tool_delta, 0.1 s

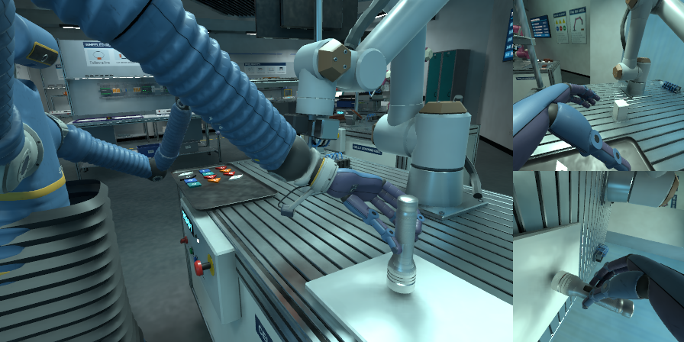R 225 251 436, 45 58 -68, 84 -3 54, 24, tips 15 24 145, 23 62 142, 6 64 142, -11 61 137. L -91 127 1101, 47 66 -59, -85 16 -50, 116, tips 15 27 139, 23 -111 142, 6 -111 142, -11 -111 137. Camera 367, -1 26 96, 100 5 0

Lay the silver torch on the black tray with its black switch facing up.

R495487482491512506485t503542494i497478491m500487495r500493497 L500500500500500500500
